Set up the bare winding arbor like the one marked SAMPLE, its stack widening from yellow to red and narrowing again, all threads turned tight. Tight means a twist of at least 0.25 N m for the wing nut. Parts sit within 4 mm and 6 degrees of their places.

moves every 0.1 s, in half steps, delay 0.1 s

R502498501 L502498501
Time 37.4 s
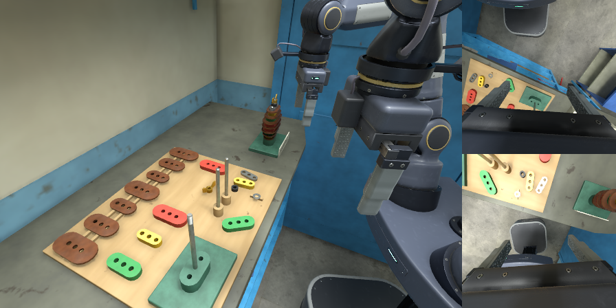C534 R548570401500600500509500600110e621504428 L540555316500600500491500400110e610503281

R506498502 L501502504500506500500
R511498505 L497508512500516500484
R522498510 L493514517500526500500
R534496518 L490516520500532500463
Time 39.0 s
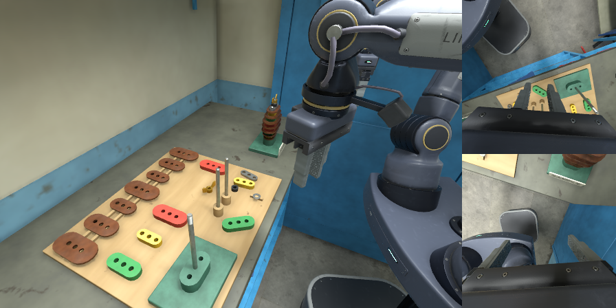C534 R591566427500600500509500600110e667509428 L531568332500600500419500441030e596505288

R556492531 L490516520499534502500
R547494524 L490516522499534502500
R536496519 L490516520500532500500
R523498513 L491514516500528500500
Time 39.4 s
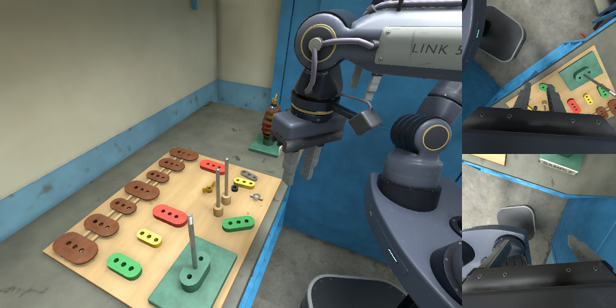C534 R602564433500600500509500600110e678514425 L529572337500600499407500464030e592507290

R513498506 L495508509502518501500
L499502504502508501500
hold
L502500499
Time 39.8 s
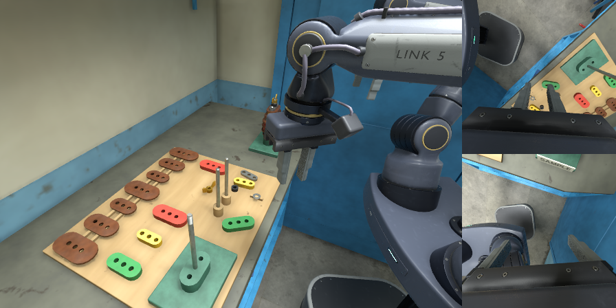C534 R604564434500600500509500600110e681515425 L527573339500600500403500475030e589508291

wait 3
R503498497 L503498497
hold
hold
L502498499
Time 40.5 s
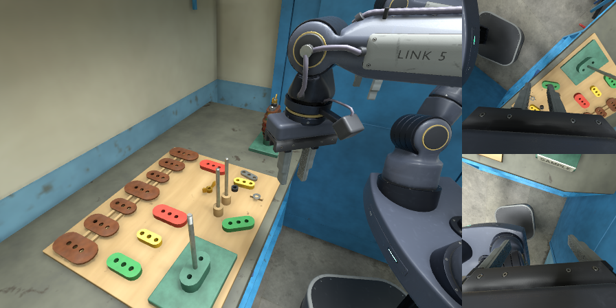C534 R604564434500600500509500600110e681515425 L527573338500600500403500475030e590508291

hold
B501501499
B507505490
R502498499 B517511474
B529518457
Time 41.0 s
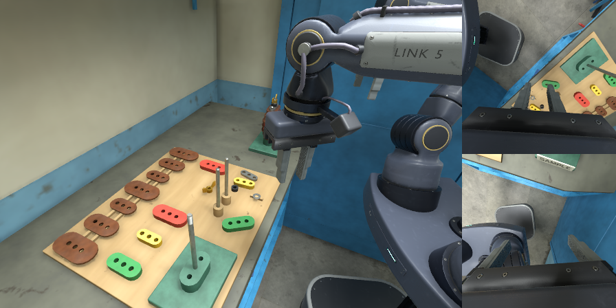C534 R604564434500600500511500599110e681515424 L526573340500600500403500477030e588508291

B538524445
B545528436
B547528432
B545527434
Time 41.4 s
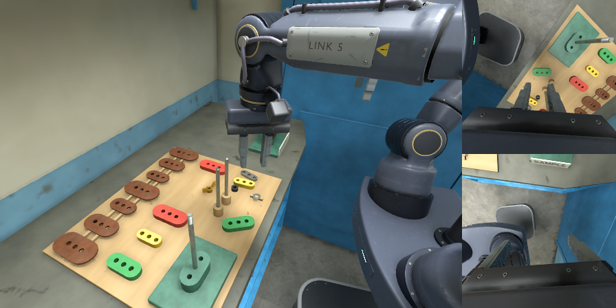C534 R601564431500600500528500596110e676515410 L507573352500600500400500493030e564508293

B540524441
B532520454
B521514469
B509506486
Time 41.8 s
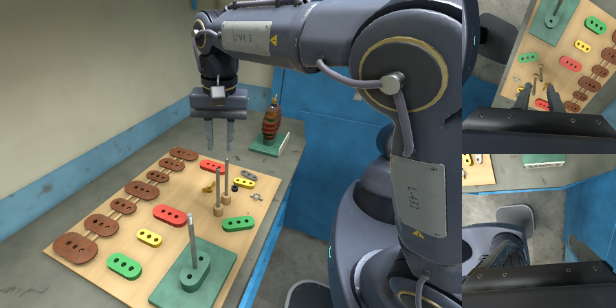C534 R597564430500600500543500590110e667515395 L492573366500600500400500510030e536508300

hold
hold
hold
hold
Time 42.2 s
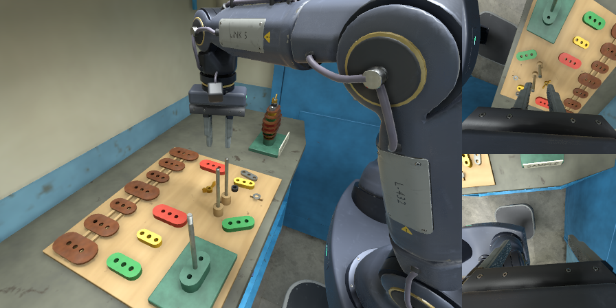C534 R598564430500600500544500590110e666515393 L492573368500600500401500511030e533507301

hold
hold
hold
L502528501
L501560502500502500500
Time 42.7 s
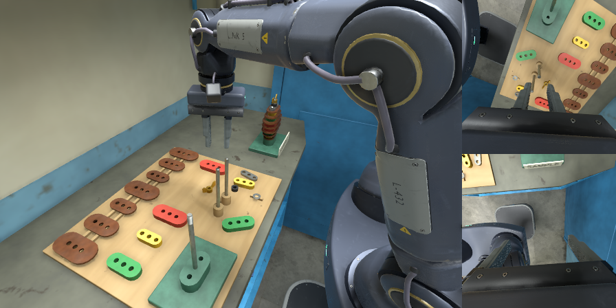C534 R597564430500600500544500590110e666515394 L492573368500600500401500511030e533508302

L499574502
L499570502
L502560501
L502552499
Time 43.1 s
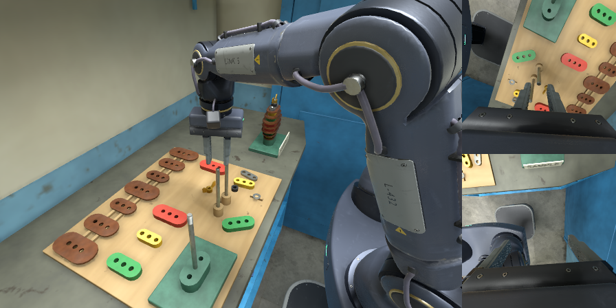C534 R597564430500600500544500590110e666515394 L491587369500600500401500512030e530509303

L501542496
L501528498500500500470
L502516499
L502508499
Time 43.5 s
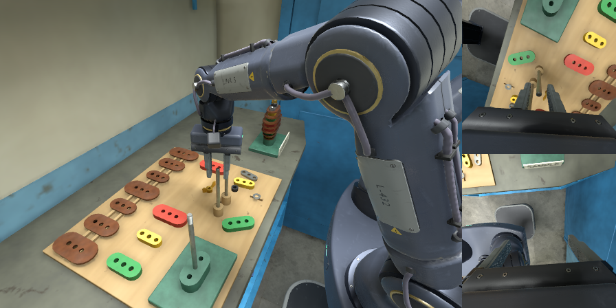C534 R597564430500600500544500590110e666515394 L492597369500600500401500512030e528511305

hold
hold
hold
hold
